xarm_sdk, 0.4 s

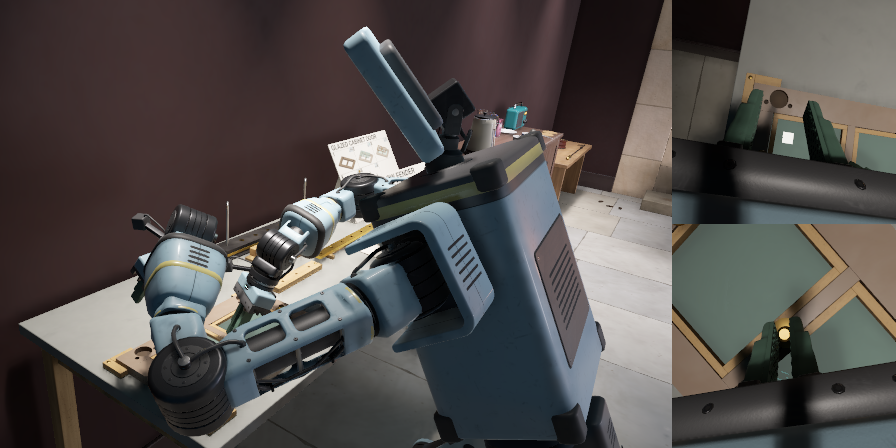R 481 159 42, 25 39 -89, 84 -54 0, 12. L 565 310 180, 60 -4 -80, -8 -100 -1, 40. Base. Camera -181 935 707, 45 -81 -37, -86 -51 8
right.set_servo_cartesian([480.7, 158.6, 42.4, -179.9, -27.3, 57.0])
right.set_gripper_position(96)
left.set_servo_cartesian([564.9, 309.8, 179.8, -179.5, -36.9, -5.0])
left.set_gripper_position(312)
base.move(0.0, 0.0, 0.0)

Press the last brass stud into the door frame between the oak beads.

right.set_servo_cartesian([480.3, 157.5, 18.4, -180.1, -26.9, 57.2])
right.set_gripper_position(0)
left.set_servo_cartesian([565.3, 310.1, 179.4, -179.5, -36.9, -5.0])
